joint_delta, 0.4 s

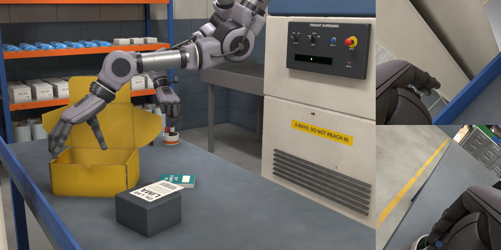R joints -23 33 92 73 -78 -110, 187 -357 83, 0 5 -100, -15 99 5, 6, tips 15 35 124, 21 52 125, 5 58 125, -12 43 55, -28 40 51. L joints 20 -12 65 -15 -49 6, 599 169 179, 0 0 -100, -100 0 0, 96, tips 15 12 123, 26 -105 124, 5 -106 125, -16 -106 122, -40 -102 103. Torso joints 704. Base. Camera 700 1215 505, -33 -91 -26, -94 34 -1

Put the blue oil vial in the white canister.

R521477457481498472494t501512496i500494498m500491496r500499501l500500500 B500500500
